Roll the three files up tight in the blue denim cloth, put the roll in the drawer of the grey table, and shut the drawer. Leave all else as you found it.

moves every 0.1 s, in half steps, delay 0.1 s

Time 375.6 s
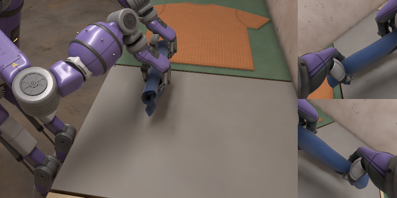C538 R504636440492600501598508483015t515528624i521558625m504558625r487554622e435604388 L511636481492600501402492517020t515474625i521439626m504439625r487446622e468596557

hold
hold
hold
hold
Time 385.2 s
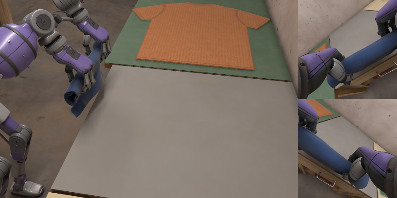C538 R443638442490599502598511484015t515528624i521558625m504558625r487554622e380607385 L449638483489599502402489517020t515473625i521439626m504439625r487446622e413598560

R437532511501502508500 L439532511501500508500
R453544508501500508500 L456546506501500508500
R472562505499500508500 L476564504501500508500e487522506
R490574502499500506500 L492576501501500506500e488524502
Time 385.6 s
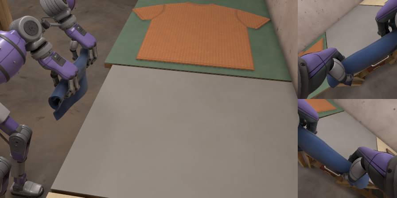C538 R432647443484599503597516483015t515528624i521558625m504558625r487554622e375612384 L439647485484599503403484517020t515473625i521439626m504439625r487446622e410603562

R500578500501500506500e484522503 L500578500501500506500e487528498
R504574499e487518504 L506570499e487528494
R518548497500500498500 L520544497500502498500e493516493
R532522495499500494500 L532520495499500494500e501506492
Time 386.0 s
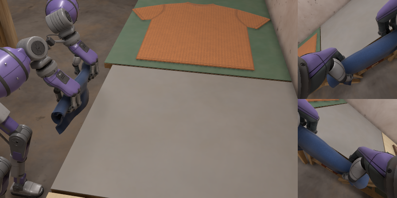C538 R433662443482598503597518484015t515528624i521558625m504558625r487554622e372616385 L440662484482598503403481517020t515473625i521439626m504439625r487446622e408608561

R545498492498500490500 L545498492498500488500e507496491
R551490491498500486500 L551490491498500486500
R555490490497500484500 L555488490498500486500
R557494490500500486500 L557494490498500486500
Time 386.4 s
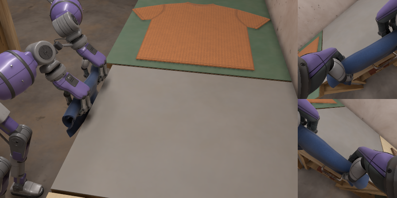C538 R444661441490600501598510483015t515528624i521558625m504558625r487554622e375615387 L451661483490599502402490517020t515473625i521439626m504439625r487446622e409607559

R557496490500500486500 L557496490498500486500
R559496492498500486500 L557496490496500487500
R565498489498500488500 L565498489496500489500
R577500487498500490500 L577500487498500488500e517492469
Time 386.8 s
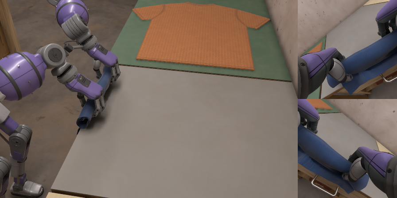C538 R457660439499600500599501483015t515528624i521558625m504558625r487554622e378615390 L464661480499600500401499517020t515473625i521439626m504439625r487446622e411608555

R583500486498500490500 L585500485498500490500e520488462
R589500485498500490500 L589500485498500490500e521490456
R591500484499502492500 L591500484499500492500
R587502485499502492500e542480543 L587500485499500492500
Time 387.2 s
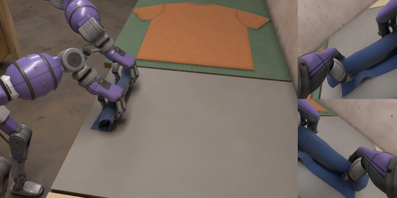C538 R475661436505600499598495483015t515528624i521558625m504558625r487554622e386612397 L483661477505600499402505517019t515473625i521439626m504439625r487446622e415605545

R585500487499500492500e540476546 L585498485499500492500
R575504487499500492500e537480548 L573504487499500492500
R561506489 L561506489
R549510491 L549508491
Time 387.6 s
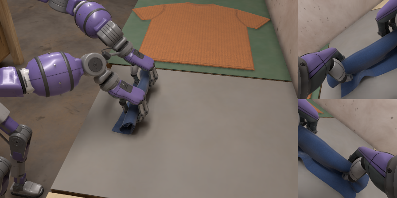C538 R492662433509600498598491483015t515528624i521558625m504558625r487554622e394608408 L499662474509600498402509517019t515473625i521439626m504439625r487446622e418603533

R541514493 L541512493
R533514494 L533512492
R520508497 L519508495
R506504499 L506502499
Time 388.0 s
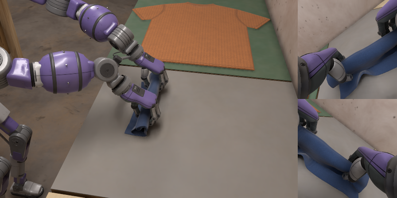C538 R499664432509600498598491483015t515528624i521558625m504558625r487554622e399605417 L506664473509600498402509517019t515473625i521439626m504439625r487446622e418602522

R502500502500500498500
hold
R500500500
Lt500497499
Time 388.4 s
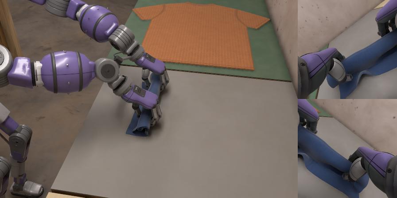C538 R499664432510599498598490483015t515528624i521558625m504558625r487554622e399605417 L506664473509600498402510517019t515473625i521439626m504439625r487446622e418602522

Rt500495501i500507501m500508501r500508502 Lt500504500i500495501m500493501r500492501
Rt500481502i500524502m500520502r500522503 Lt500518501i501479502m500483502r500477502
Rt500471500i500535500m500531501r500540500 Lt500527500i500468500m500471501r500465501
R498500500t500473499i500529499m500530499r501532498 L500500500t500526499i500472498m500471499r501467498
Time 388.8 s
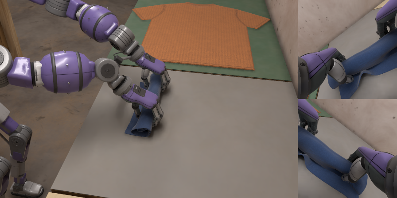C538 R499664432510599498598490483051t515514626i521581627m504578627r487577625e399605417 L506664473510600498402510517053t515488626i521419628m504422627r487423624e418602522

Rt500477497 Lt500521497m500482498
Rt501485497i500505499r500507498 Lt500514497m500492499
Rt501490497 Lt500510498i500499500
Rt500495499 Lt500505499
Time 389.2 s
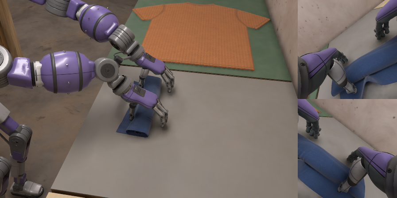C538 R499664432510600498598490483091t516491623i521596626m504597626r487597622e399605416 L506664473509600498402510517091t515509623i521403625m504404626r488403621e418602522

Rt500498500r500501500 Lt500501500
R502498500t500505502 L500498500t500499500
Rt500507502 Lt500497501
R500498500t499508502 Lt500495501
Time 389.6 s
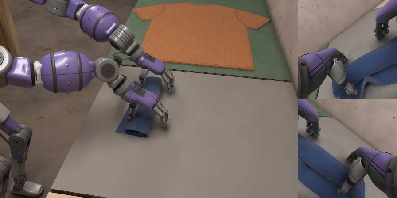C538 R499664432510600498598490483090t515492624i521597626m504597626r487598622e399605417 L506664473509600498402510517091t515509623i521403626m504403626r488403621e418602522

R500498500t499506501 Lt500494501
L500498500
hold
R500498500 L500498500
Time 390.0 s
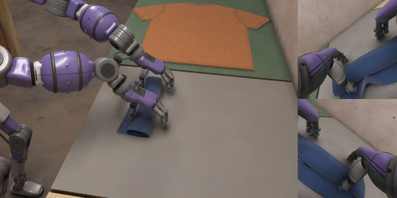C538 R499664432510599498598490483084t515498625i521597626m504597626r487598622e399605416 L506664473510600498402510517086t515504624i521403626m504403626r488403621e418602523

R500482500 L500482500
R500464500t500500499 L500464500500500498500
R498456498499500496500t500499500 L500456502499500494500t500499501
R496460499498500490500 L498460502498500490500
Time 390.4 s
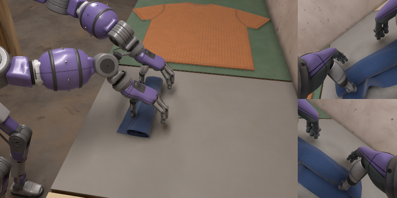C538 R499657432511599498598489483084t515498624i521597626m504597626r487598622e398604413 L506658473511599498402512517085t515504624i521403626m504403626r488403621e419600526

R494468501497500482500 L494468503497500482500
R492474501496500474500 L492474501496500476500
R492478501496500474500 L490478502496500474500e493510542
R492480501496500476500 L492480499496500476500e494508536
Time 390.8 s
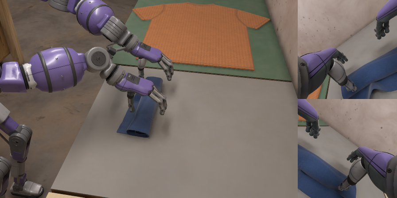C538 R498651432527596495595473483085t515497625i521597626m504597626r487598622e393607405 L505651473527596496405527516085t515503625i521403626m504403626r488403621e418602535

R494486501497500482500e484510478 L494486499497500482500
R496492501498500486500 L496492501498500488500
L500492500497500492500
hold
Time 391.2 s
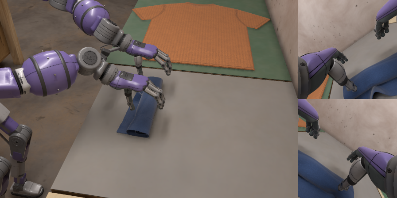C538 R497649432537593493591463484085t515497625i521597626m504597626r487598622e391609402 L505649473536593494408537516085t515503625i521403626m504403626r488403621e417603539

R500500500
hold
Lt500500499
Lt514492501i501493498m500497500
Lt544467495i502480493m500485499r499492499
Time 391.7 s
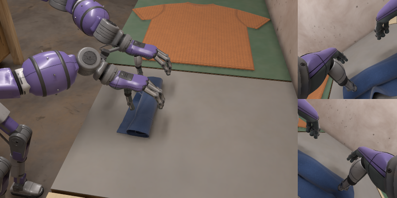C538 R497649432536593494592463484085t515497625i521597626m504597626r487598622e391609402 L505649473537593493408537515084t519501625i521402625m504403626r488403621e417604539

Lt556440479i504464481m500462491r498482496
Lt538422460i504465477m501455483r496464485
Lt496424453m501467482r496467483
Lt483453470
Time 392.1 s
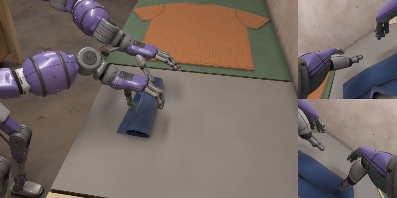C538 R497649432536593493592463484085t515497625i521597626m504597626r487598622e391609402 L505649473537593493408537515045t574419589i526362602m504355611r484368609e417604539

Lt484478484i501495494m500491491r499490491
Lt493494496r499493493
Lt496497498
Rt514508501i500507498m500503500
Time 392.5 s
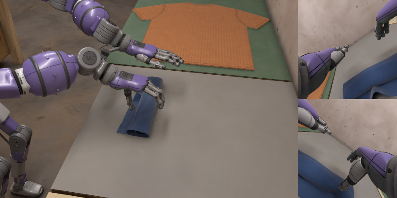C538 R497649432536593493592463484085t515497625i521597626m504597626r487598622e391609402 L505649473537593493408537515030t557397574i526357597m504347602r482356598e417604539

Rt543531497i502520493m500515499r500508499 Lt498499501
Rt556558480i504536481m500531495r498524493 Lt499500501
Rt540577461i505535477m500545482r497532488
Rt499577454m500538479r496534480 Lt501501500
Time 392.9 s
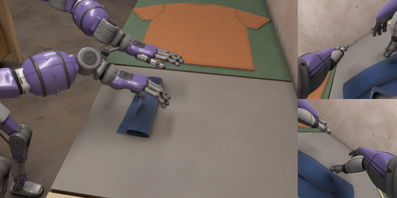C538 R497649432536593493592463484063t575553607i525632608m504631619r485621615e391609402 L505649473537593493408537515029t555396574i527357597m504347602r482355598e417604539

Rt484549468r497519487 Lt500501500
Rt482522487i501505494m500508492r498510491 Lt500500501
Rt490506498r499506494
R500504500t494503500 L498502500t500499500
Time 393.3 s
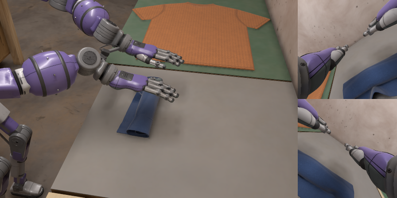C538 R497649432536593494592463484031t559602575i527642597m504653603r482642600e391609402 L505649473537593493408537515030t556397575i527357597m504347602r482355598e417604539

R494528501500500498500 L494526501502500498500
R486556502499500496500 L490556504501500496500
R480580501499500494500t500501499 L488580502499500494500
R478588502499500492500t501500499 L487588504499500492500
